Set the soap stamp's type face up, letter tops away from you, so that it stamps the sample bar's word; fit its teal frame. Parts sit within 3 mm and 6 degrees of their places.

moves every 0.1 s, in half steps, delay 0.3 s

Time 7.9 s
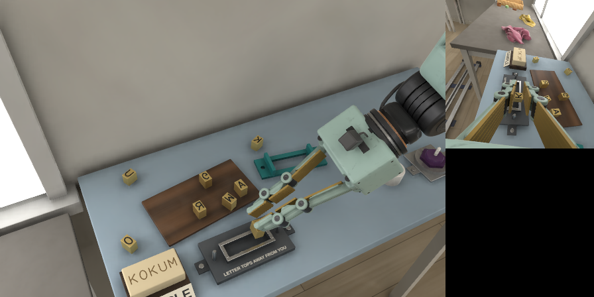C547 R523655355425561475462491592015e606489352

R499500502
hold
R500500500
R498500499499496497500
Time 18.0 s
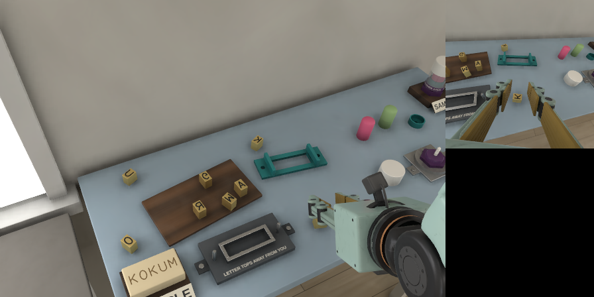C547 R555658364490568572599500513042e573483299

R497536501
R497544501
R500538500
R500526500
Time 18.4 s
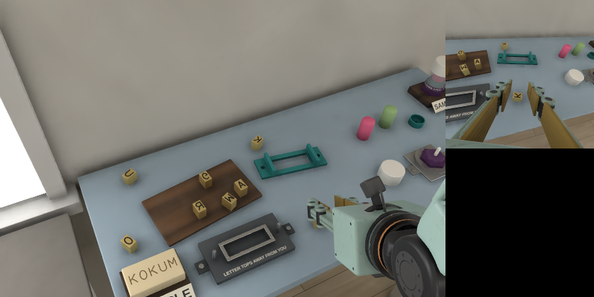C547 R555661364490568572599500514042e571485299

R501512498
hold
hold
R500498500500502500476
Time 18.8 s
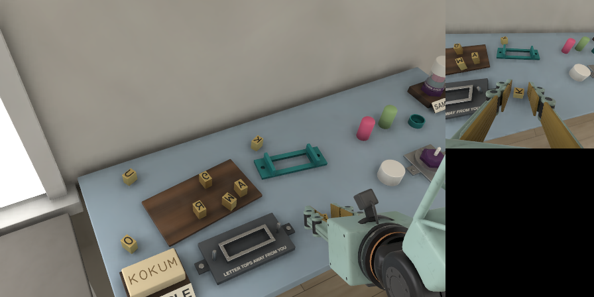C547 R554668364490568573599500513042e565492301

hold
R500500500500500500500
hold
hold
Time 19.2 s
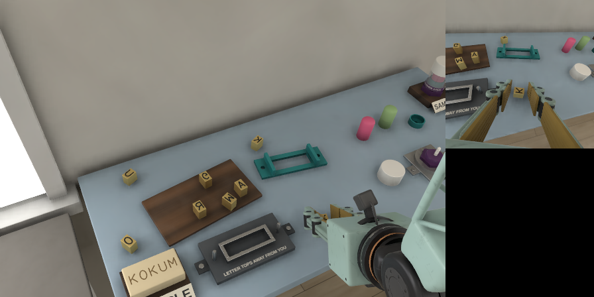C547 R554668364491568573599500513042e565493301

hold
hold
R500500500500500500490
hold
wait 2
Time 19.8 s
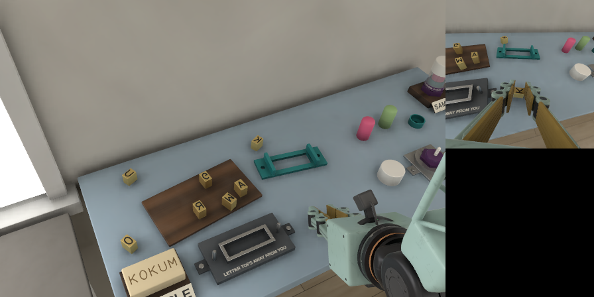C547 R554668364490568573599500513025e565493301

hold
R500486500
R498470499500498500500
R495446497498488499500
R488436498496476498500
R479444496495462497500
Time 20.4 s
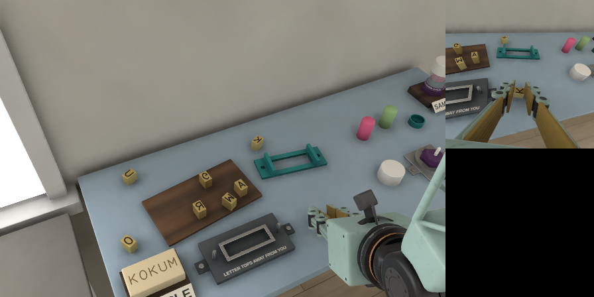C547 R554668364490568573599500513025e565492301

R473464495494452499500
R471482496495448502500
R473490495495450502500
R472492492494452503500
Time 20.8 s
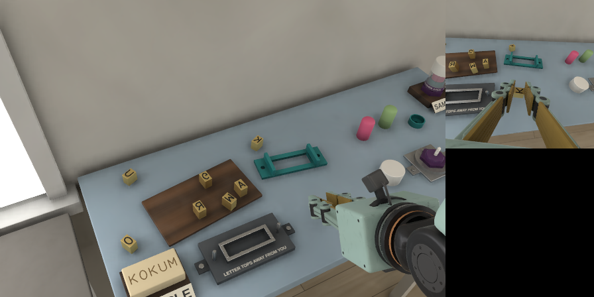C547 R552656363481570569596498528025e577480301

R472496492494452503500
R473498495493452505500
R473500495492452507500
R475500496492452507500
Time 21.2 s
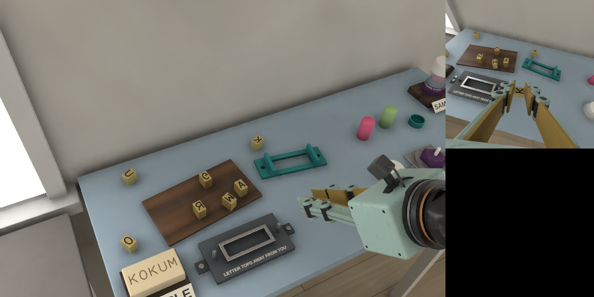C547 R546654362460571557581499558025e587475310

R474500493494452508500
R474500493496452507500
R472500492498450508500
R472502492498448508500
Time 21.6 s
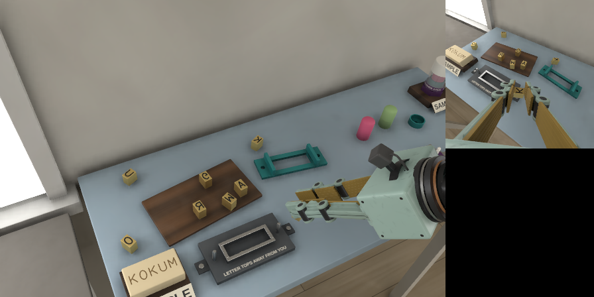C547 R541653360442572539559504581025e596475322

R472504492501446507500
R474502493503446506500
R474502493508444506500
R475506492509442505500
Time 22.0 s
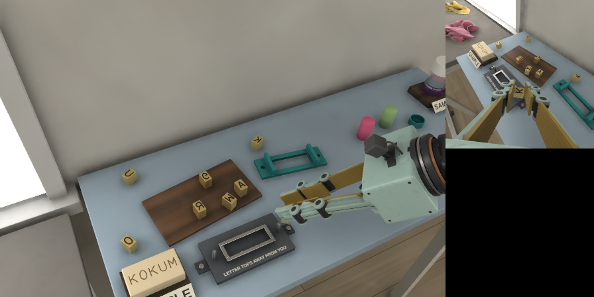C547 R535653359430570517529506595025e604477334

R475510492511442506500
R477510493512448504500
R481512493512458504500
R488514494510470503500
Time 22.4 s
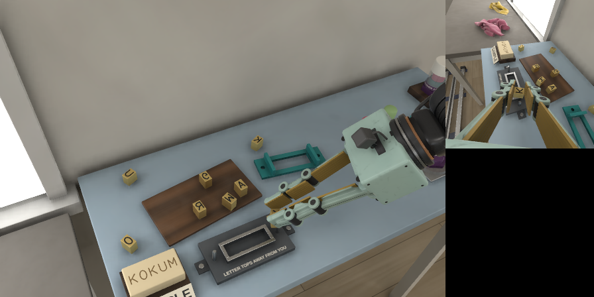C547 R529654357427568492491501600025e608481344

R493512496508482502500
R496508498504492500500
hold
hold
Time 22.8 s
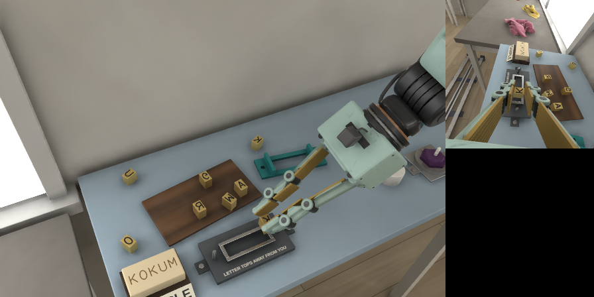C547 R525656355431568475460493591025e606486349

hold
R499506502
R497512501499500502500
R497518501
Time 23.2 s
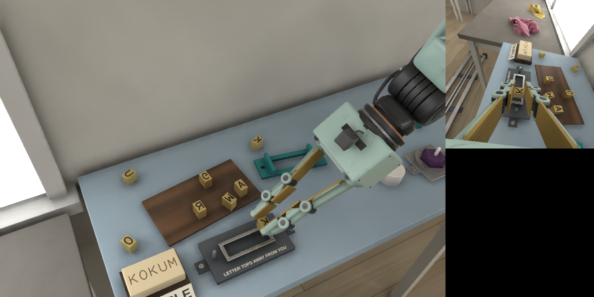C547 R525657355432568474457491590025e606487349

R500518500
R502516501
R502514501
R502510501
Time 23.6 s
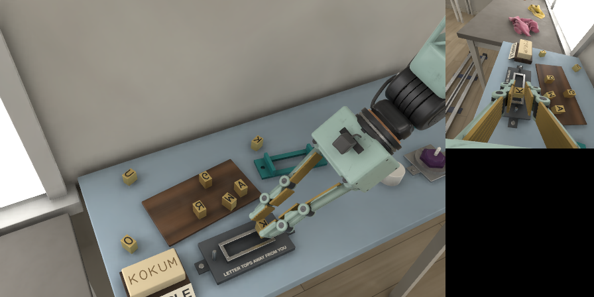C547 R524660355431567474457491590025e604489351

R503508499
R504506497
R504504497
R503504499496500498500
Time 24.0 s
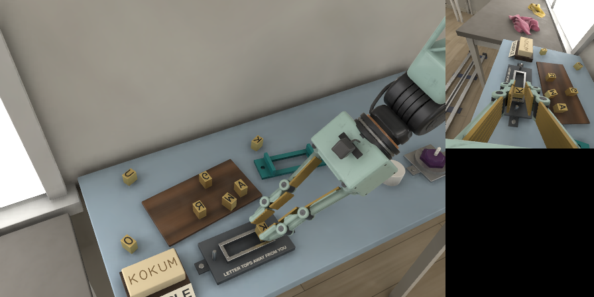C547 R525663355431567474457491590025e603492353

R501508503493500496500
R500512504489500494500
R500512504490502497500
R500506504493502496500
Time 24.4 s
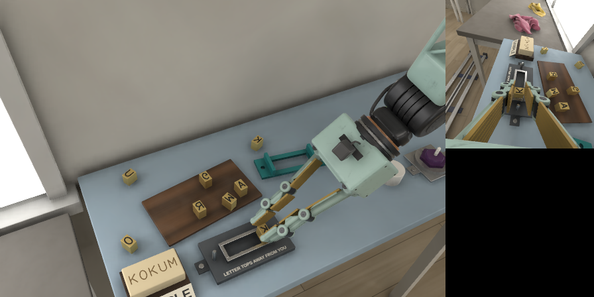C547 R525664355432568472457493590025e603492353

R499502502496500498500
hold
hold
R500500500500500500517
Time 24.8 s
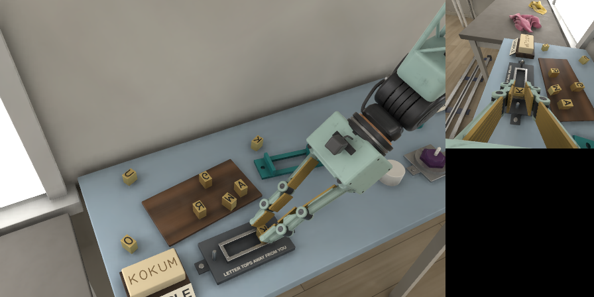C547 R525665356434568468457500590025e603495356

hold
hold
hold
hold
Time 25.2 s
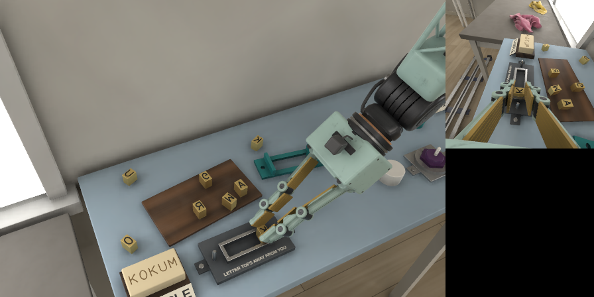C547 R525665356434568468457500590029e603495356

hold
R500498500
R500486500
R496472500
R467460499500494500500
R432460496499486502500
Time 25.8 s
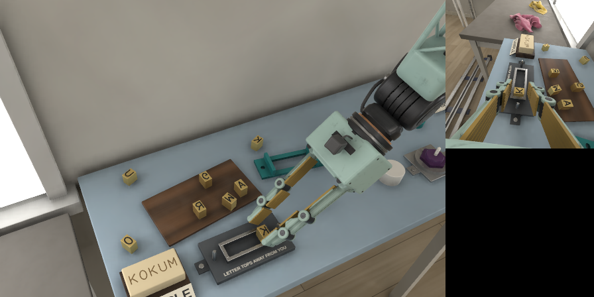C547 R525665356434568468457500590042e603495356

R397474494499478502500
R380488492498476504500
R371498492498476504500
R371500492498476504500
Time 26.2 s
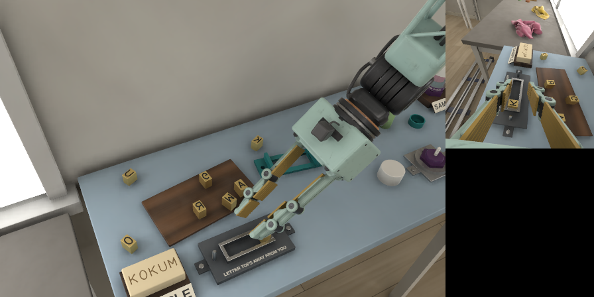C547 R516658356436568464451500587042e602492352

R371500492500476504500
R376500492500478504500
R383500491500480504500
R394500492503482504500
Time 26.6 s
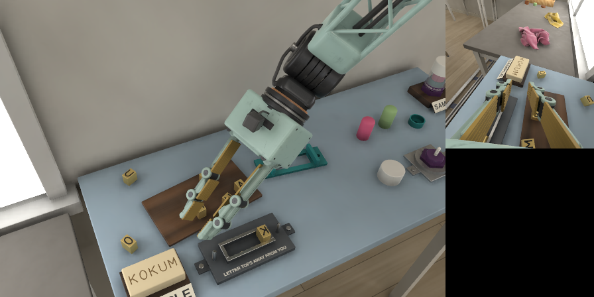C547 R491657354444567451435502576042e588501349

R409504493503486504500
R429506494503490504500
R453508496502494505500
R472508497
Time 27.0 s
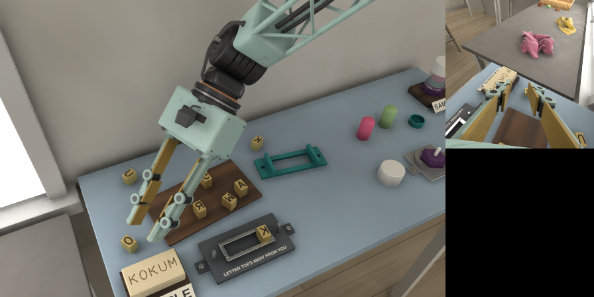C547 R468657352454568443423502564042e574516347

R487504500500502504500
hold
hold
hold
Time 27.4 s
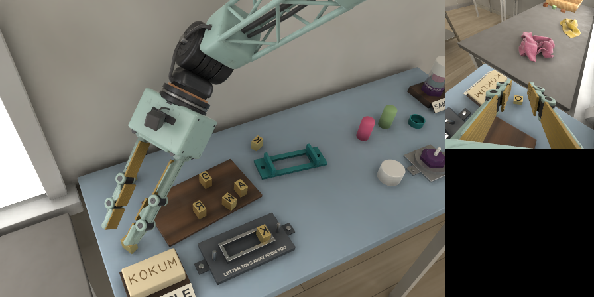C547 R459658351457569442420501560042e567524345

R502510501
R503522499
R503538499500498500500
R500546500
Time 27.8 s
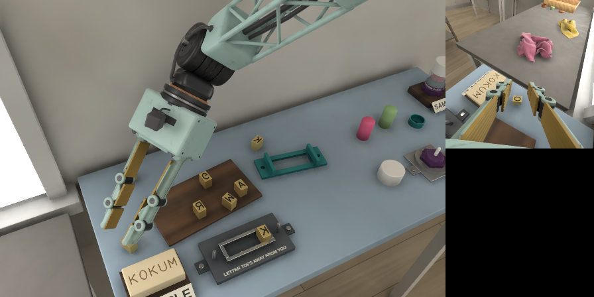C547 R458658351456568442421500561042e567524345

R500540500
R500524500
R500510500
hold
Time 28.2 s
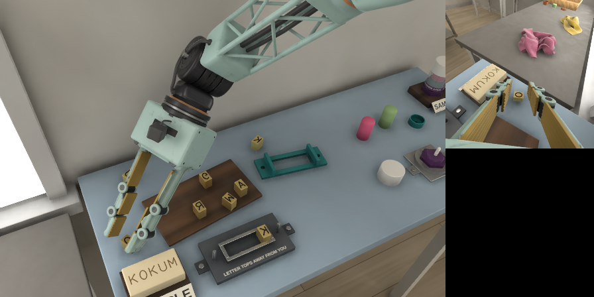C547 R459666351456568441420500560042e565529347

hold
R500498500502500501476
hold
R500500500
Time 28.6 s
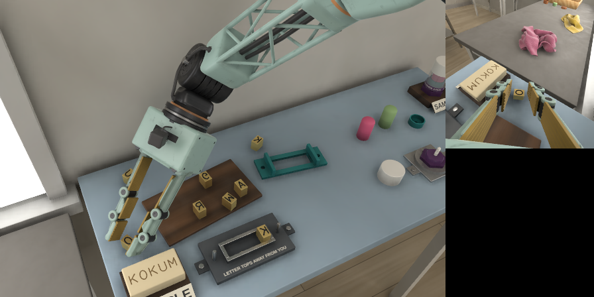C547 R459668351456568441420500560042e565531348

hold
hold
hold
hold
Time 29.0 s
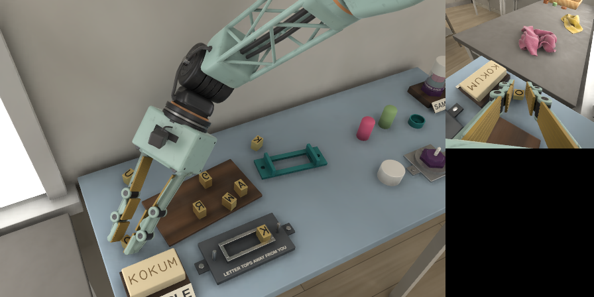C547 R459668351456568442420500560025e565531347

hold
R500488500498500499490
R502474501
R509446500500502500500
R520428501499506502500
R545434501498512504500
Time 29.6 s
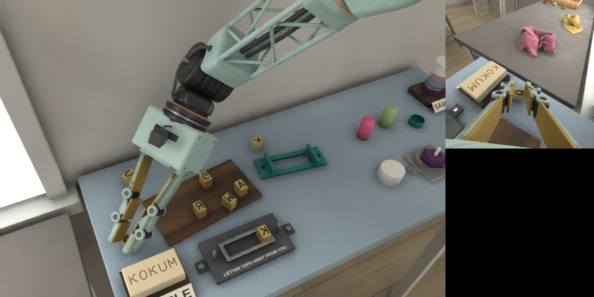C547 R459667351456568442420500560025e565530347

R568456504498516504500
R585480501498518504500
R591490502499518502500
R594498501500518500500
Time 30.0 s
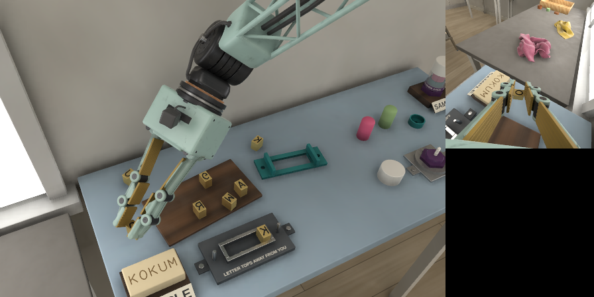C547 R465655352450567445425498566025e571518345

R597500501503518499500
R604500500504520497500
R608500500504520497500
R613502500504520497500
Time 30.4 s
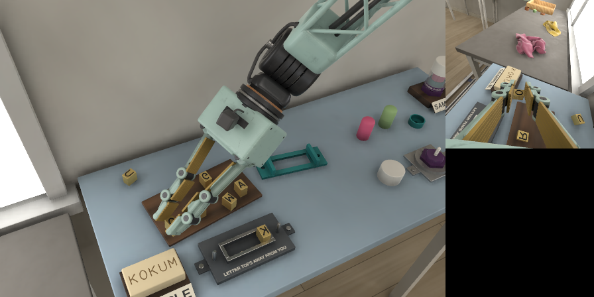C547 R483653352440565454436495577025e583503345

R608504500505518496500
R592508500503516495500
R570514500503512495500
R543520500
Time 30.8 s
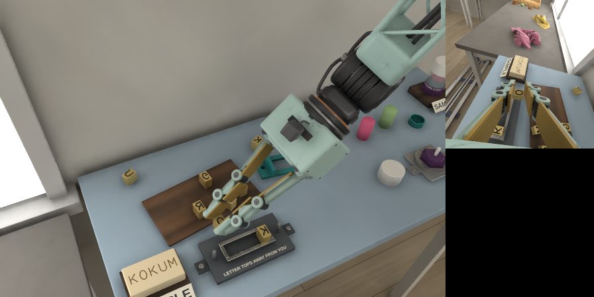C547 R506653353432566467450492586025e595491345

R519518498499502497500
R504512500499500497500
R500504500
R500500500
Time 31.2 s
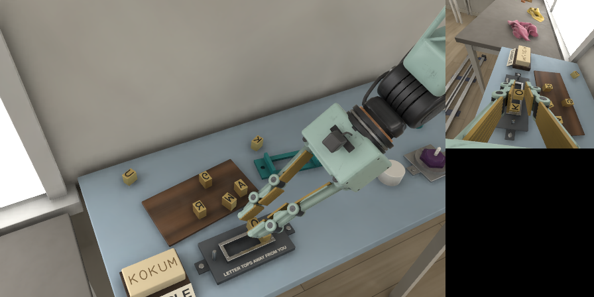C547 R519656353431567474457490590025e602487346

hold
hold
R500506500
R500512500
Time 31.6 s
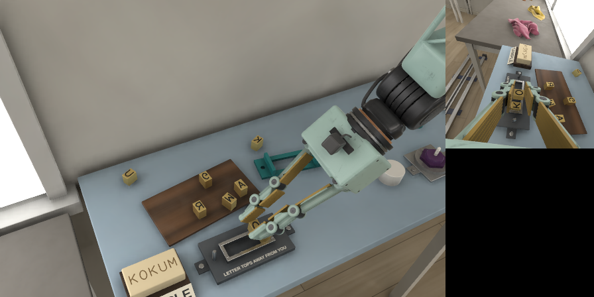C547 R519657353432568474457491590025e602487347

R500518500
R502518501
R502516501
R502514501
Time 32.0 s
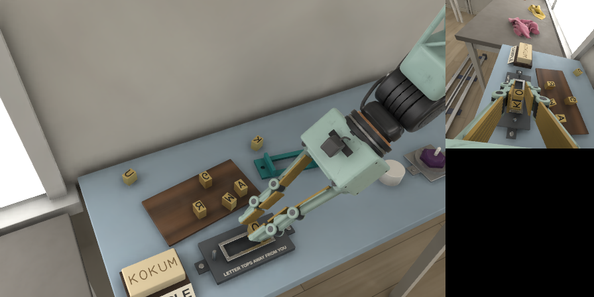C547 R519659353432568474457491590025e601489347

R502510501
R502508501
R504504497
R502504496
